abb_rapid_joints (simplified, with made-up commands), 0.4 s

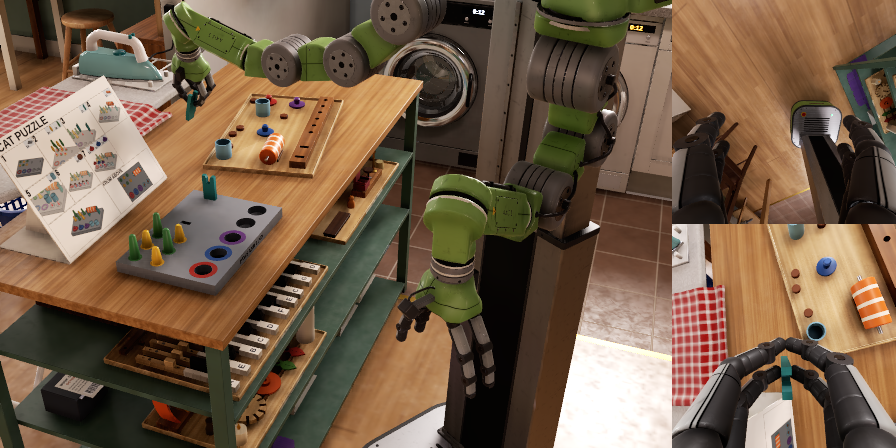R joints 69 45 20 38 127 104 -40, 232 -843 193, -23 -36 -90, -47 85 -22, 0, tips 18 -4 146, 18 8 146, -18 12 146, -18 -10 147. L joints 18 -33 94 56 74 -164 146, 424 309 226, 0 0 -100, 0 -100 0, 126, tips 18 74 147, 18 -74 147, -18 -74 147, -18 74 147. Torso joints 829. Base. Camera 1089 948 1016, -50 -69 -53, -81 59 1
T_ROB_R: MoveAbsJ [69.4,44.5,19.6,37.9,127.2,104.5,-40.2], v10, fine, tool0;
T_ROB_R: g_MoveTo 0.0;
T_ROB_R: Set_thumb [18.4,-4.4,146.4];
T_ROB_R: Set_index [18.4,8.5,145.9];
T_ROB_R: Set_middle [-18.4,12.4,146.4];
T_ROB_R: Set_ring [-18.4,-10.0,146.8];
T_ROB_L: MoveAbsJ [18.2,-32.7,94.4,56.5,74.5,-164.2,146.2], v10, fine, tool0;
T_ROB_L: g_MoveTo 126.1;
T_ROB_L: Set_thumb [18.4,74.0,146.6];
T_ROB_L: Set_index [18.4,-74.1,146.5];
T_ROB_L: Set_middle [-18.4,-74.1,146.5];
T_ROB_L: Set_ring [-18.4,74.1,146.5];
Set_torso [828.8];
Set_base [0.0,0.0,0.0];

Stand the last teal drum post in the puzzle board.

T_ROB_R: MoveAbsJ [64.6,41.5,22.0,40.3,130.5,100.6,-51.2], v200, fine, tool0;
T_ROB_R: g_MoveTo 0.2;
T_ROB_R: Set_thumb [18.4,-2.1,145.3];
T_ROB_R: Set_index [18.4,4.7,144.2];
T_ROB_R: Set_middle [-18.4,6.9,144.2];
T_ROB_R: Set_ring [-18.4,-4.4,144.3];
T_ROB_L: MoveAbsJ [18.3,-32.8,94.4,56.5,74.5,-164.2,146.2], v10, fine, tool0;
Set_base [0.1,0.1,0.0];
